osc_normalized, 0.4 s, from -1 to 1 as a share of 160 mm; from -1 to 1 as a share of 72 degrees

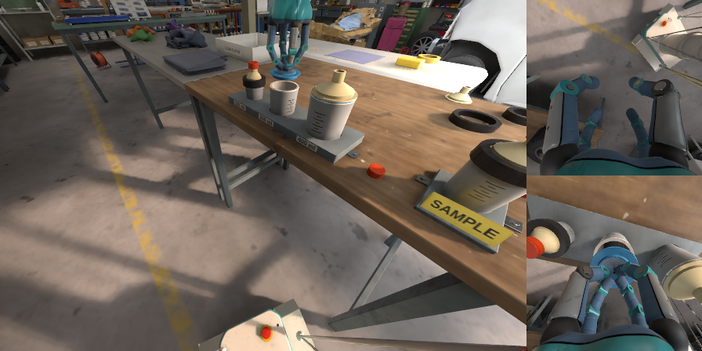R 573 -247 134, 0 1 -100, -98 19 0, 7, tips 0 -10 122, 10 0 122, 0 10 122, -10 0 122. L 350 381 217, 0 0 -100, 0 -100 0, 58, tips 0 35 123, 35 0 123, 0 -36 123, -36 0 123. Base. Head -21 46. Camera 152 -29 250, 65 -25 -72, -36 -93 0

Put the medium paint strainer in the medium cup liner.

[0.002, 0.009, -0.065, 0.000, 0.000, 0.000, 1.00, 0.000, 0.008, -0.002, 0.000, 0.000, 0.000, 0.000, 0.000, 0.000, -0.001, 0.000, 0.006, 0.000, 0.000, 0.000, 0.000, 0.000, 0.000, 0.08, 0.000, 0.000, 0.000, 0.000, 0.000, 0.000, 0.000, 0.000, 0.000, 0.000, 0.000, 0.000, 0.000, 0.000, 0.000, 0.000, 0.000]
